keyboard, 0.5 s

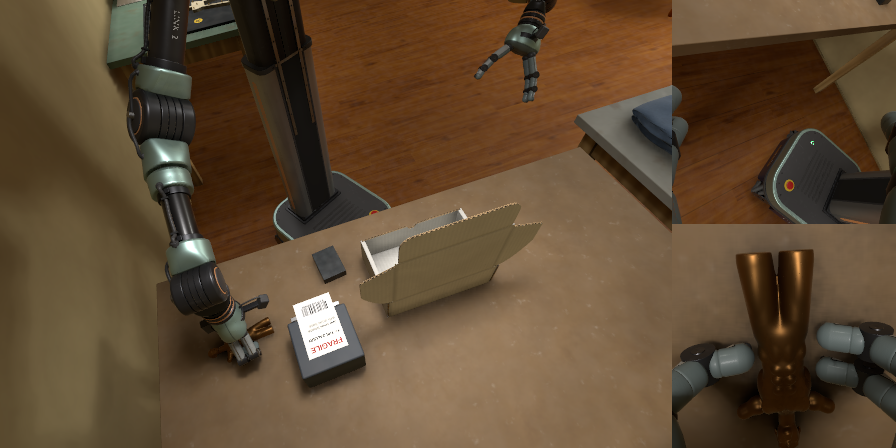R -268 760 255, 4 100 -2, 43 -4 -90, 36, tips 0 -26 130, 12 27 131, -12 27 131. L 375 624 850, -42 59 -68, -89 -41 20, 126, tips 0 75 145, 12 -74 147, -12 -74 147. Base. Camera 763, -9 81 57, 99 10 0

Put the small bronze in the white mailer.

R> f2 x13 thumb 0 2 -1 index 0 -7 0 middle 0 -6 0
